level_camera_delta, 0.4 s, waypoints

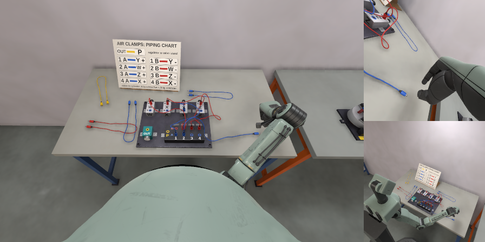R 415 681 459, 26 97 3, -3 -2 100, 9, tips 19 36 149, 21 76 150, 8 53 89, -13 48 79. Base. Head 0 56. Camera 811, 0 83 56, 100 0 0

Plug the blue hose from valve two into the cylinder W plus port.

R519542503501493489501t500500500i500501500m500500500r500500500 B500500500
